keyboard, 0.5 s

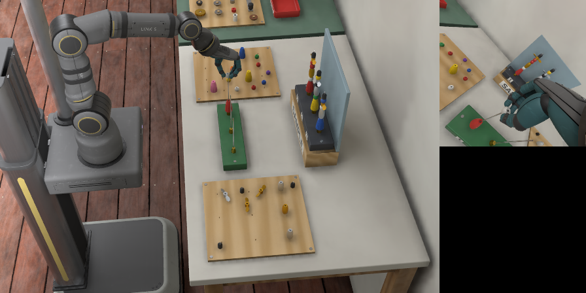R -5 1099 1282, 0 100 0, 100 0 8, 10, tips 13 26 104, 20 50 105, 5 47 105. Base. Camera 1286, -2 74 67, 100 3 0

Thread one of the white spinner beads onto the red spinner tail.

> f48 i15 j1 x3
